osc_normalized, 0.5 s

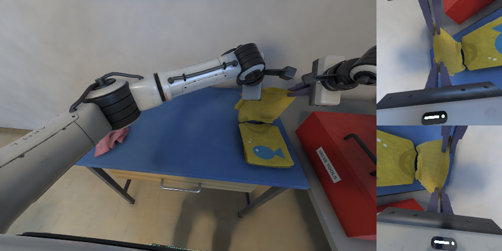R 635 -337 994, 68 0 -73, 73 0 68, 7. L 637 -210 998, 60 -46 -65, -74 0 -68, 8. Base. Head 6 49. Camera 148 8 1317, 66 7 -75, 10 -99 0

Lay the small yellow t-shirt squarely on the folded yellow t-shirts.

[-0.145, 0.003, -0.077, -0.004, 0.043, -0.001, 0.91, -0.146, -0.001, -0.072, -0.007, 0.034, 0.001, 0.92, 0.000, 0.000, 0.000, 0.000, 0.000]
